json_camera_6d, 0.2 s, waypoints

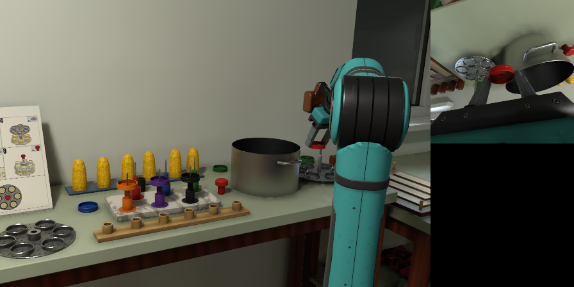R 311 -7 1435, -25 73 64, -89 9 -45, 53. Camera 505, 3 -97 -24
{"arm": {"position": [0.311, -0.007, 1.435], "rotation": [0.388, 0.681, -0.621, -0.887, 0.092, -0.453], "gripper": 0.053}}

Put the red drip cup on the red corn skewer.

{"arm": {"position": [0.191, -0.003, 1.406], "rotation": [0.391, 0.678, -0.623, -0.883, 0.085, -0.461], "gripper": 0.046}}
